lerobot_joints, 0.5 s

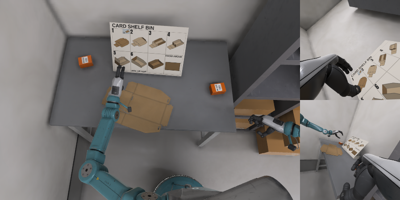R joints 23 54 -13 106 98 -65 -21, 444 -235 142, -11 46 -88, 70 67 26, 27, tips 16 18 107, 16 76 107, 6 44 75. L joints 32 55 -32 79 74 20 -19, 658 435 195, 91 -2 -42, -42 7 -90, 50, tips 16 -15 124, 21 -79 126, 4 -79 125. Torso joints 315. Base. Camera 141 238 1167, 37 4 -93, 9 -100 -1
{"right_j1.pos": 22.9, "right_j2.pos": 53.6, "right_j3.pos": -12.8, "right_j4.pos": 106.5, "right_j5.pos": 98.2, "right_j6.pos": -64.5, "right_j7.pos": -20.9, "right_grip.pos": 28, "right_thumb_x.pos": 15.7, "right_thumb_y.pos": 17.9, "right_thumb_z.pos": 106.8, "right_index_x.pos": 16.3, "right_index_y.pos": 76.5, "right_index_z.pos": 107.1, "right_middle_x.pos": 6.1, "right_middle_y.pos": 43.6, "right_middle_z.pos": 74.7, "left_j1.pos": 32.1, "left_j2.pos": 54.8, "left_j3.pos": -32.3, "left_j4.pos": 79.2, "left_j5.pos": 74.3, "left_j6.pos": 20.3, "left_j7.pos": -18.5, "left_grip.pos": 52, "left_thumb_x.pos": 15.6, "left_thumb_y.pos": -14.6, "left_thumb_z.pos": 124.5, "left_index_x.pos": 21.1, "left_index_y.pos": -79.1, "left_index_z.pos": 125.7, "left_middle_x.pos": 4.2, "left_middle_y.pos": -79.5, "left_middle_z.pos": 125.4, "t1.pos": 315.4, "forward.pos": 0.0, "left.pos": 0.0, "turn_left.pos": 0.0}

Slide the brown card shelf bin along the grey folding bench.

{"right_j1.pos": 24.3, "right_j2.pos": 50.0, "right_j3.pos": -14.7, "right_j4.pos": 100.1, "right_j5.pos": 100.2, "right_j6.pos": -69.0, "right_j7.pos": -40.3, "right_grip.pos": 28, "right_thumb_x.pos": 15.7, "right_thumb_y.pos": 17.8, "right_thumb_z.pos": 106.7, "right_index_x.pos": 16.3, "right_index_y.pos": 76.7, "right_index_z.pos": 107.2, "right_middle_x.pos": 6.1, "right_middle_y.pos": 42.8, "right_middle_z.pos": 74.2, "left_j1.pos": 33.8, "left_j2.pos": 54.1, "left_j3.pos": -27.2, "left_j4.pos": 75.2, "left_j5.pos": 72.0, "left_j6.pos": -3.8, "left_j7.pos": -26.0, "left_grip.pos": 52, "left_thumb_x.pos": 15.4, "left_thumb_y.pos": -13.9, "left_thumb_z.pos": 124.5, "left_index_x.pos": 21.1, "left_index_y.pos": -79.1, "left_index_z.pos": 125.6, "left_middle_x.pos": 4.2, "left_middle_y.pos": -79.4, "left_middle_z.pos": 125.4, "t1.pos": 314.7, "forward.pos": -0.1, "left.pos": 0.1, "turn_left.pos": 0.0}
